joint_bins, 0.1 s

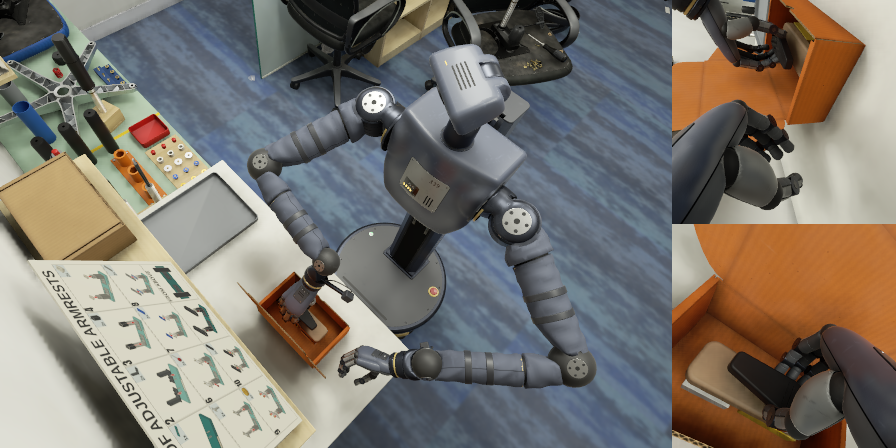R joints 70 25 -98 106 30 -77 90, 513 -31 817, 0 0 -100, 100 2 0, 34, tips 15 19 124, 21 68 125, 4 69 125, -12 67 122, -27 66 109. L joints 62 65 -89 112 -116 17 132, 533 196 856, 67 -1 -74, -2 100 -4, 23, tips 15 -28 124, 21 -66 125, 4 -66 126, -12 -67 122, -28 -70 110. Torso joints 680. Base. Camera 722 204 2015, -36 -28 -89, -71 70 7

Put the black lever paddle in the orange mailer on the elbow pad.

126 128 127 127 126 129 128 51 129 124 129 128 130 129 128 129 128 128 129 128 128 128 128 128 128 128 128 128 128 128 62 128 128 128 128 128 128 128 128 128 128 128 128 128 128 128 128 128 128 128
